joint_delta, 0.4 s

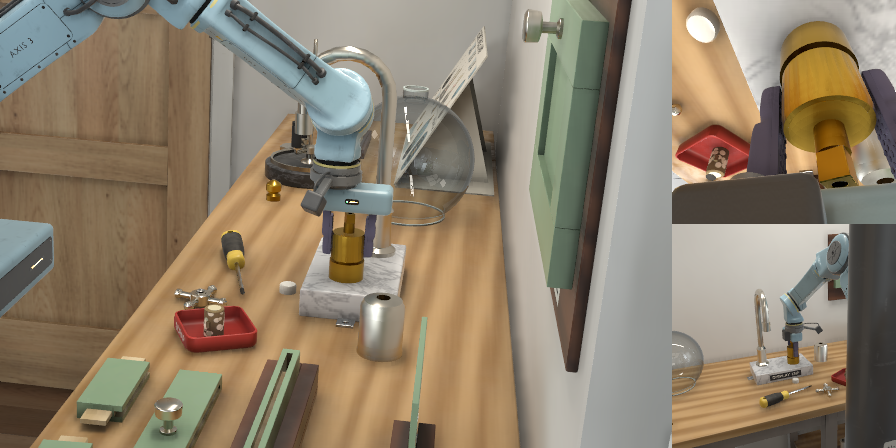R joints 10 46 20 83 -35 64 -94, 651 17 927, 0 0 -100, 100 3 0, 44. Torso joints 509. Base. Camera 791 -1356 1415, -9 94 -32, 99 12 6

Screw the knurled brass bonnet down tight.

R412498381480605495949490 B500500500
